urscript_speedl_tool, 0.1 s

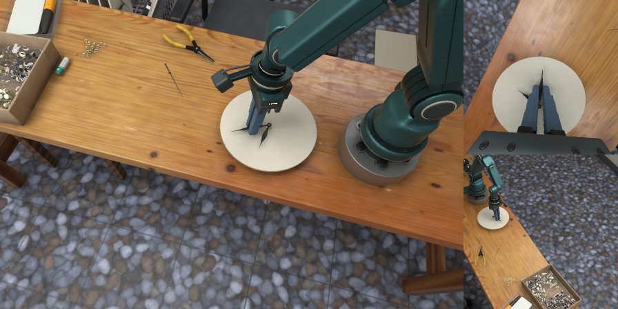R 62 538 341, -9 100 -2, -21 0 98, 7. Camera 1293, 3 89 46, 100 -4 0

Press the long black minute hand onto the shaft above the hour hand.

speedl(in_tool([0.000, 0.000, 0.000, 0.00, 0.00, 0.00]), a=5)
rq_move(232)
